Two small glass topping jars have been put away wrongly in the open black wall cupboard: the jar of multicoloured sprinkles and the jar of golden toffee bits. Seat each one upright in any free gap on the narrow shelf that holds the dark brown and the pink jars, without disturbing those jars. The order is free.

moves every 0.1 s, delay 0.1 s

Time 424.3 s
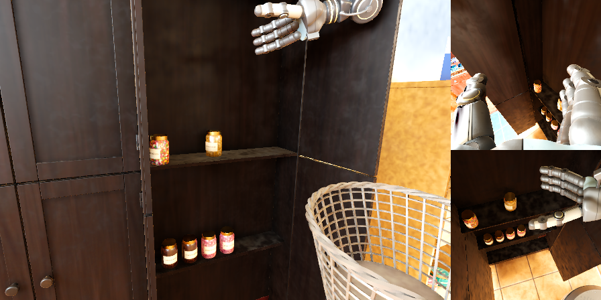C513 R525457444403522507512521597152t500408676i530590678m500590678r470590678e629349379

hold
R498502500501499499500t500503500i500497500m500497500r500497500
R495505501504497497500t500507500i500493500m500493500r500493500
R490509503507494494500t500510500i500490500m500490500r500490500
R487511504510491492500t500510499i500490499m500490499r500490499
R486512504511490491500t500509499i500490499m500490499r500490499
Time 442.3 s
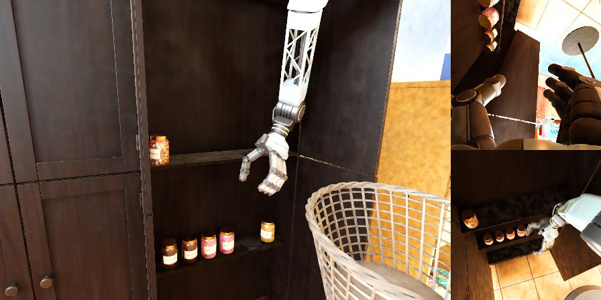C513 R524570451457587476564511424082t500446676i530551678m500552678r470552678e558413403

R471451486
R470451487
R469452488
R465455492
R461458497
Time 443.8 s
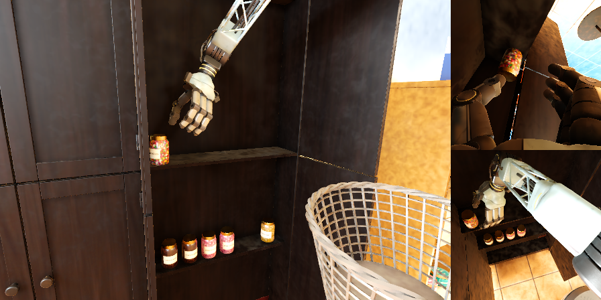C513 R461527464458587476565510425082t500446676i530551678m500552678r470552678e553418395

R480497513
R486498509
R493499504
hold
hold
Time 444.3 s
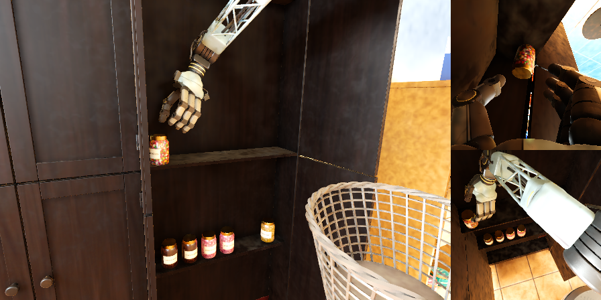C513 R455526468457587476565511425082t500446676i530551678m500552678r470552678e552424399

hold
R495508501500503500500
R490517501501506499500
R486527498502509499500
R485530496502509499500
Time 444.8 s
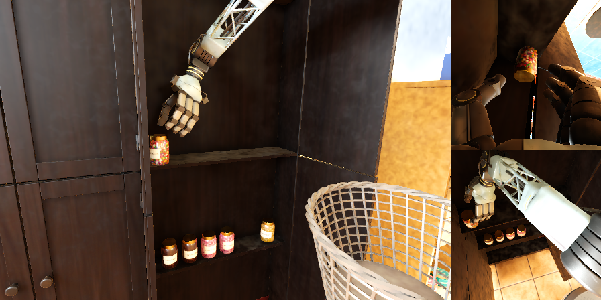C513 R452530468456588479561511421082t500446676i530551678m500552678r470552678e551426399

R487530494501506500500
R490527495
R493521496
R495513497
R498507498
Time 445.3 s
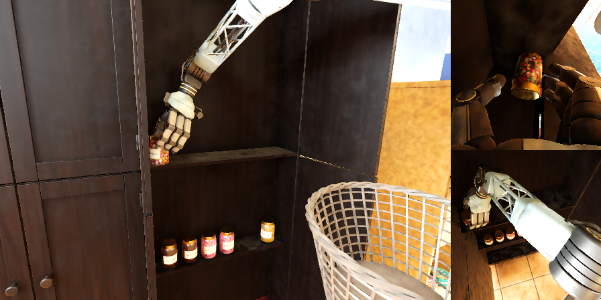C513 R446544466455588483555512417082t500446676i530551678m500552678r470552678e547436397

hold
hold
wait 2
Rt500502500i500498500m500498500r500498500
Rt500505500i500495500m500495500r500495500
Rt500509500i500491500m500492500r500491500
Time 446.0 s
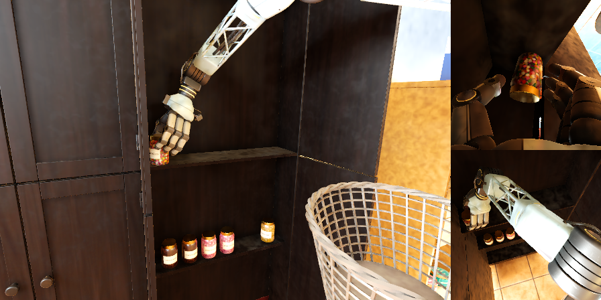C513 R446545465455588483555512417081t500447676i530551678m500551678r470551678e547436397

Rt500511500i500489500m500490500r500489500
Rt500512500i500489500m500489500r500489500
Rt500512500i500489500m500488500r500489500
Rt500512500i500488500m500500499r500488500
Rt500503499i500500499m500498499r500500499
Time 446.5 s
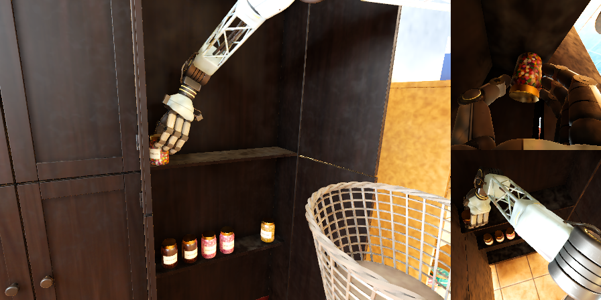C513 R446545465455588483555512417058t500459676i530535678m500540679r470536678e547436397

Rt500509497i500500499m500493498r500500499
Rt500514496i500498499m500487498r500496499
Rt500515496i500495499r500495499
Rt500517496i500494499m500484498r500492499
Ri500495499m500483497
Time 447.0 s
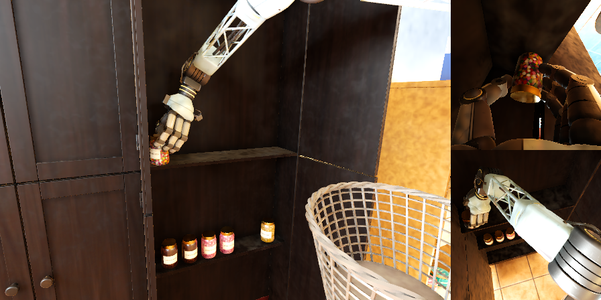C513 R446545465455588483555512417056t500462675i530531677m500542678r470533678e547436397

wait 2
R503491498
R508484494
R519483485
R530488475500501500500
R536493467500505499500
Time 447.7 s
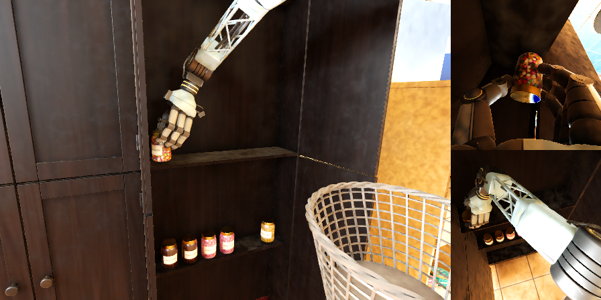C513 R452540462455588483555512417056t500463675i530531677m500542678r470533678e548425390

R539497464500509499500
R543504464499513499500
R546510467499516498500
R547519475499518498500
R544528482499519498500
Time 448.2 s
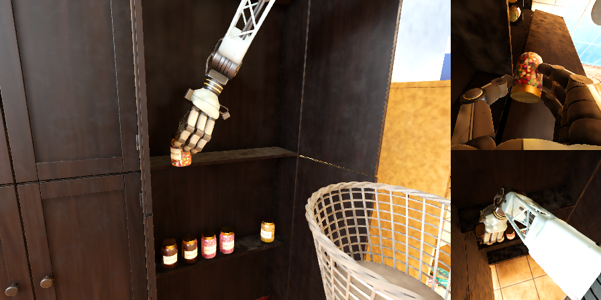C513 R473542445453588493536512407056t500463675i530531677m500542678r470533678e554405373

R540537492499520498500
R534541501499520499500
R530544506499520499500
R528545509499520499500
R527547510498520499500
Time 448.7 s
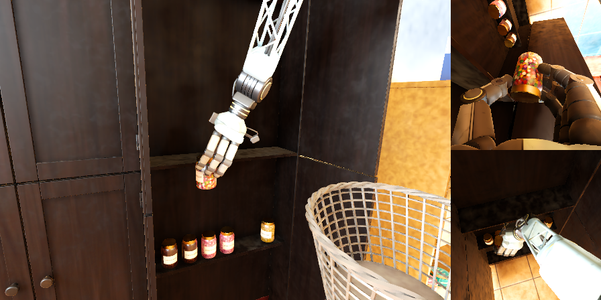C513 R492562443454589508501510401056t500463675i530531677m500542678r470533678e551410372

R528547511499520499500
R529548512499519500500e482540495
R529548511499517500500
R529549511500514500500
R528548512500512500500
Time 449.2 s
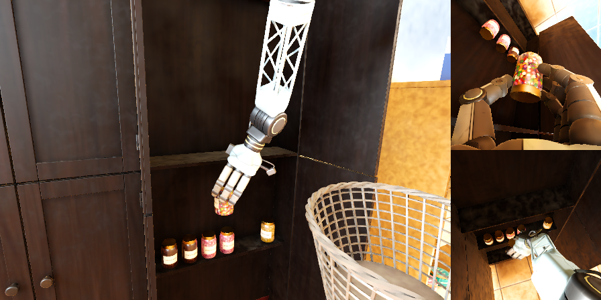C513 R506587449460589521469508405056t500463675i530531677m500542678r470533678e542430372

R529549512500507500500
R529548512
R530549514
R528548516500500500500e495553511
R526547520
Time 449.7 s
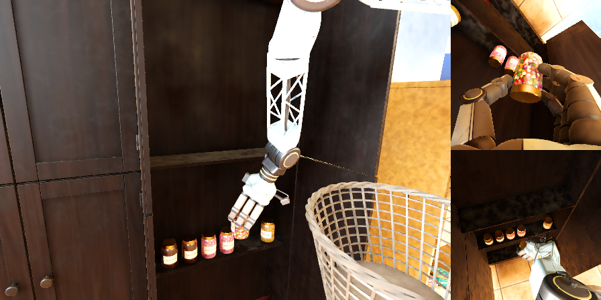C513 R521613456462589524461508408056t500463675i530531677m500542678r470533678e538457377

R524545525r500492498
R521541533
R518537539
R513532545
R509527550
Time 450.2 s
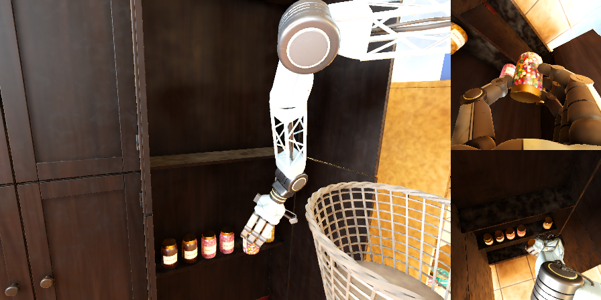C513 R532635472462590524461508408056t500463675i530531677m500542678r470533678e542479393

R504521553
R501516555
R498511552
R498509547
R497509538
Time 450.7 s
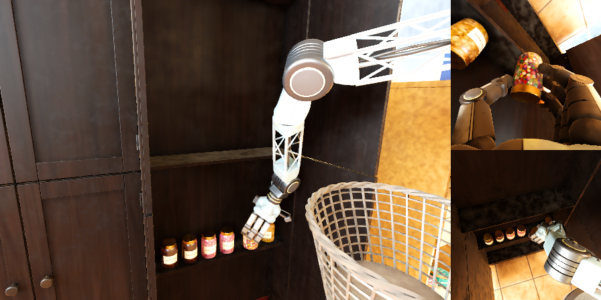C513 R534645498462590523461507408056t500463675i530531677m500542678r470533678e553490416

R498510529
R499511517
R500511507
R500508501
hold
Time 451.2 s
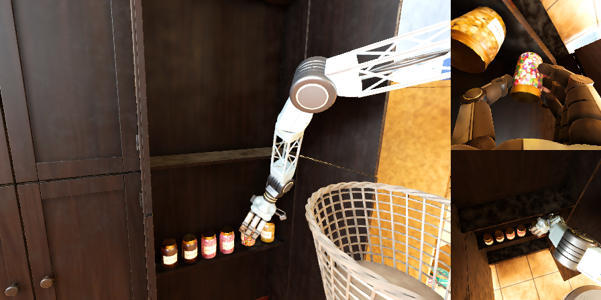C513 R533652509462590523461507408056t500463675i530531677m500542678r470533678e559497423

hold
R501499499
hold
R500501500
R500504500
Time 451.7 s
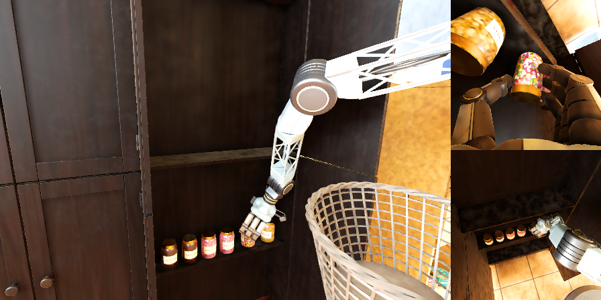C513 R533652509462589524461508408056t500463675i530531677m500542678r470533678e559498422

R501505500
R501505500
R500504500
R500499500
R500498500
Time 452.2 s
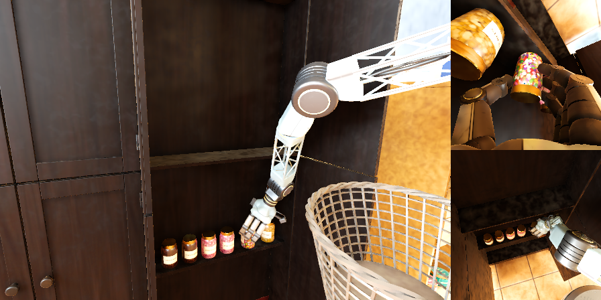C513 R533653509462589524461508408056t500463675i530531677m500542678r470533678e559499422

hold
hold
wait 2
R500499500t500508499i500498500m500491499r500496499
Rt500501500i500500501m500499500r500499500
R500498500t500499500i500501500m500501500r500501500
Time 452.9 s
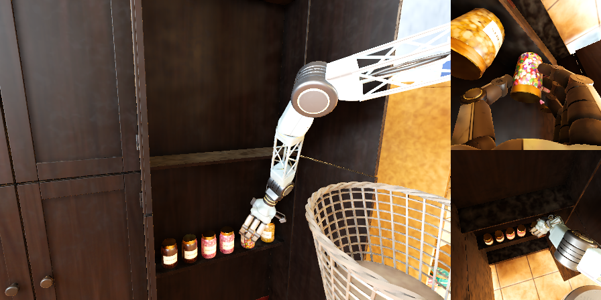C513 R533653509462589524461508408057t500462676i530531677m500542678r470533678e559499423

R500497499
R500496499t500499500i500501500m500501500r500501500
R501495499i500502500m500501500r500501500
R504492497t500496500i500506500m500505500r500506500
R507487494t500491500i500513501m500508500r500512500
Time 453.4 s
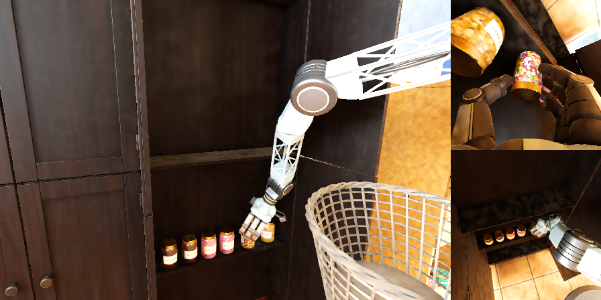C513 R533652509462589524461508408061t500460676i530533677m500544678r470536678e558497422

R511481490t500486500i500515501m500510500r500516500
R514477485i500513501m500509500
R516479475t500493500i500508500m500505500r500506500
R513483464m500501500
R510491459m500499500
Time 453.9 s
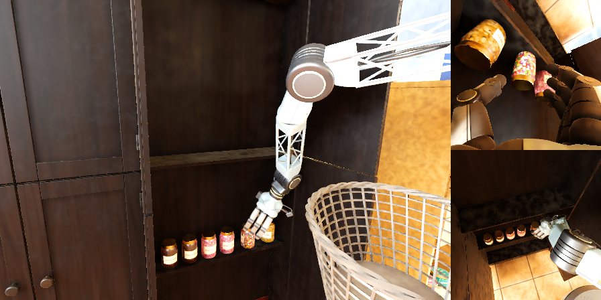C513 R539643502462589524461508408085t500447676i530549678m500555679r470551678e553488417

R507497460m500498500
R505501465m500497500
R504501470e489500474
R504501476e492501480
R503500482
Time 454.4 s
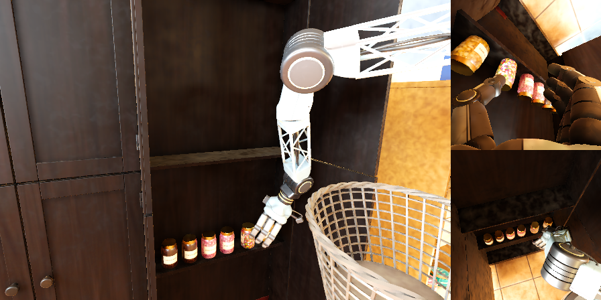C513 R543640482462589524461508408083t500446676i530551678m500553679r470551678e545484401

R501500491
hold
hold
hold
hold
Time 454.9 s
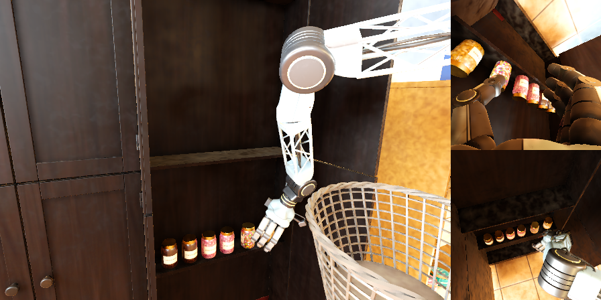C513 R543640479462589524461508408083t500446676i530551678m500552679r470551678e545483400

hold
hold
hold
hold
hold
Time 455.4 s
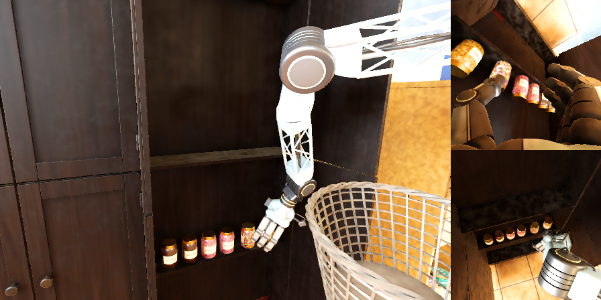C513 R543640479462589524461508408083t500446676i530551678m500552679r470551678e545483400

done
